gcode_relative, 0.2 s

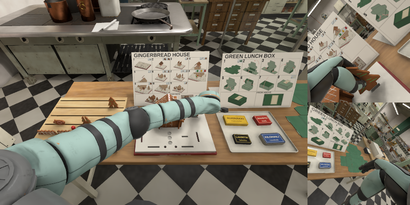R 395 -385 1277, -1 0 -100, 91 -42 -1, 81, tips 13 -10 103, 18 89 104, 3 90 105. L 621 18 936, 11 3 -99, -91 -39 -11, 2, tips 12 -31 104, 18 -45 105, 3 -46 105. Base. Camera 86 28 1486, 65 27 -71, 37 -93 -1

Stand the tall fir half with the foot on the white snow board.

T2 G91 G1 X-1.1 Y-0.7 Z-4.1 A-0.9 B0.4 C0.0 S0.0
T2 M100 (index) -0.3 1.0 -0.7
T2 M100 (middle) -0.4 1.0 -0.7
